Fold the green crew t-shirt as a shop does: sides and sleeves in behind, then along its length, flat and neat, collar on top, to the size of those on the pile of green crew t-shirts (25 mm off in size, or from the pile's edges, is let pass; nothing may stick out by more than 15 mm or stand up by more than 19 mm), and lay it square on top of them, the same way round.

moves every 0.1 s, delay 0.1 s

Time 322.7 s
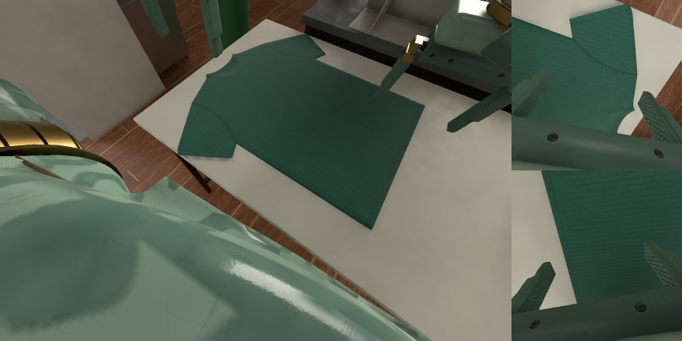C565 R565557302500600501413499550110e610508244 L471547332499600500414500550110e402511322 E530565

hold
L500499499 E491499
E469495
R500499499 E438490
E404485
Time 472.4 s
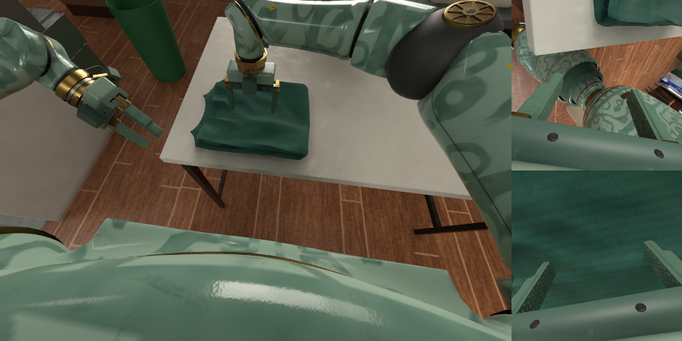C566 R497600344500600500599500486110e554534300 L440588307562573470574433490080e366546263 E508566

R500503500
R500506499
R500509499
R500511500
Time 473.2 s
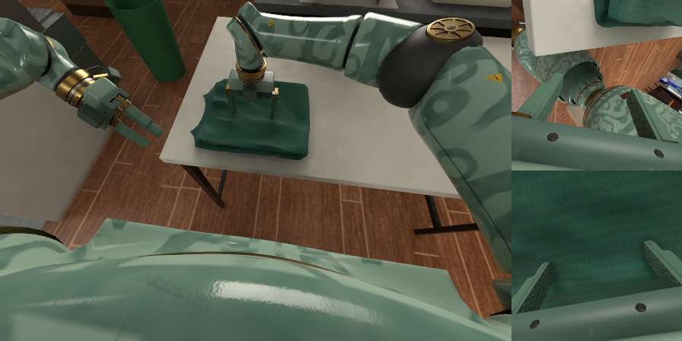C566 R497605344500600500599500486110e553537300 L440588307562573470574433490080e366546263 E508566

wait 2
R500500499
R500501499
hold
R500501500
R500501500
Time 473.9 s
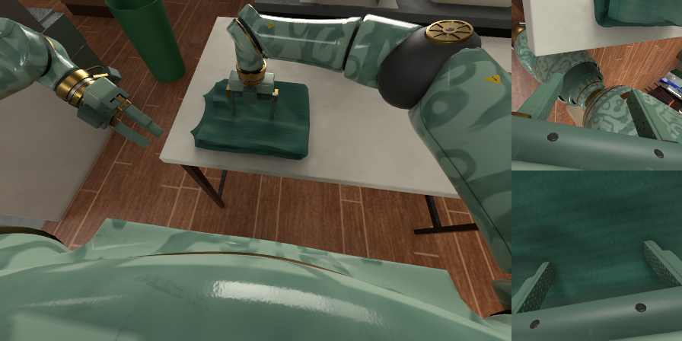C566 R497606344500600500599500486110e553538300 L440588307562573470574433490080e366546263 E508566

hold
R500501499
R500502499
hold
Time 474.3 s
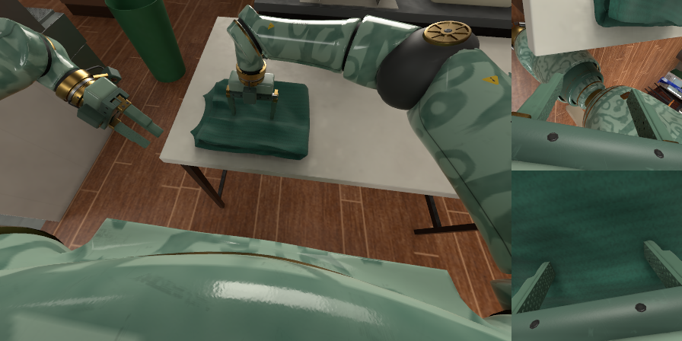C566 R497607344500600500599500486110e553538300 L440588307562573470574433490080e366546263 E508566

R501501500
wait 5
R500501499
hold
R500501500
hold
hold
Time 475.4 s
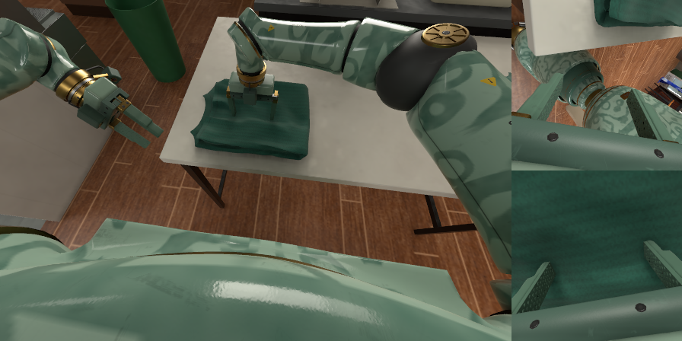C566 R497607344500600500599500486110e553538300 L440588307562573470574433490080e366546263 E508566

hold
R500501499500498500500
R500501499500496500500
R500501500500494500500
R500501500500494500500
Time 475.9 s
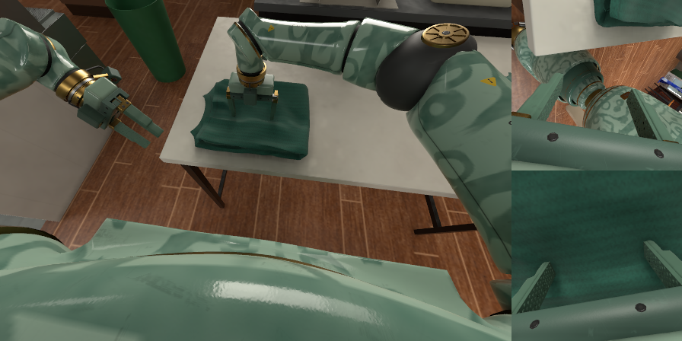C566 R497607344500600500600500492110e553538300 L440588307562573470574433490080e366546263 E508566

R500501499500493500500
R500501499500492500500
R501501500500491500500
R500500500500490500500
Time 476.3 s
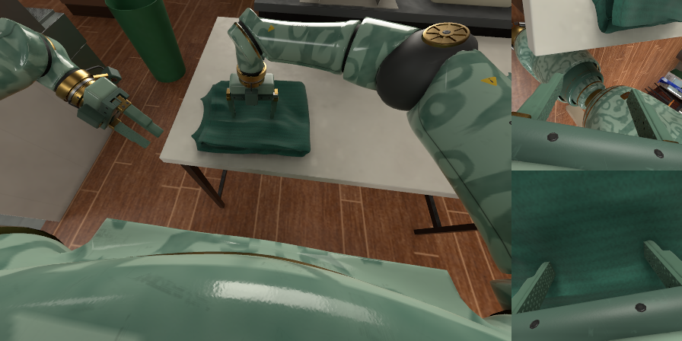C566 R497607344500600500600500501110e553538300 L440588307562573470574433490080e366546263 E508566

R500501500500489500500
R500501499500489500500
R500500499500489500500
R500501500500488500500
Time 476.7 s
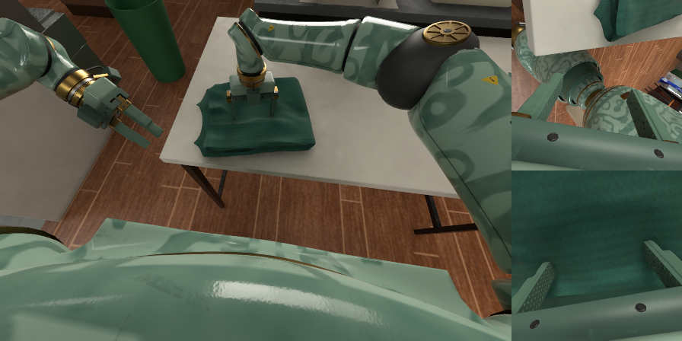C566 R497607344500600500599500516110e553538300 L440588307562573470574433490080e366546263 E508566

R500501500500487500500
R500500499500487500500
R500501499500487500500
R500501500500486500500
